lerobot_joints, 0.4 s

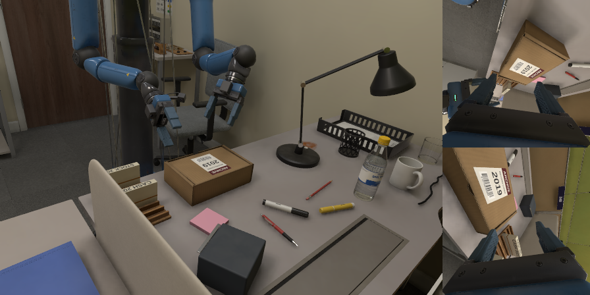R joints -24 -12 105 -35 -38 128, 532 -98 156, 88 1 -47, 46 6 88, 80. L joints -5 8 103 29 -92 -54, 531 69 186, 25 -51 -82, 90 43 0, 80. Torso joints 731. Base. Camera 1311 -454 566, -73 51 -46, 53 84 10
{"right_j1.pos": -24.3, "right_j2.pos": -12.1, "right_j3.pos": 104.7, "right_j4.pos": -35.2, "right_j5.pos": -37.9, "right_j6.pos": 127.6, "right_grip.pos": 85, "left_j1.pos": -4.7, "left_j2.pos": 8.1, "left_j3.pos": 102.8, "left_j4.pos": 29.3, "left_j5.pos": -91.5, "left_j6.pos": -54.1, "left_grip.pos": 85, "t1.pos": 730.8, "forward.pos": 0.0, "left.pos": 0.0, "turn_left.pos": 0.0}

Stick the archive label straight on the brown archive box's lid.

{"done": true}
